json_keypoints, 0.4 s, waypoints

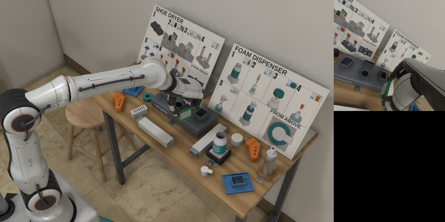R 628 -136 958, 0 0 -100, 96 -28 0, 31, tips 21 31 176, 22 102 178, 9 64 89, -15 60 80, -31 60 72. Base. Camera -96 -792 1966, 48 50 -72, 70 -72 -3
{"arm": {"points": [628.6, -136.1, 1078.1, 604.0, -129.1, 958.1, 652.6, -143.3, 958.0], "thumb": [21.2, 31.0, 176.2], "index": [21.6, 102.1, 177.7], "middle": [8.8, 63.8, 89.4], "ring": [-14.5, 60.3, 79.8], "little": [-31.2, 59.9, 72.5]}, "base": [0.0, 0.0, 0.000]}

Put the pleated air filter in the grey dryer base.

{"arm": {"points": [678.5, -102.2, 1105.1, 664.9, -91.3, 985.1, 691.5, -114.8, 985.2], "thumb": [23.0, 53.5, 171.3], "index": [23.6, 80.5, 172.9], "middle": [8.8, 63.9, 89.5], "ring": [-14.8, 60.7, 79.7], "little": [-30.3, 59.2, 73.1]}, "base": [-0.1, -0.1, 0.000]}
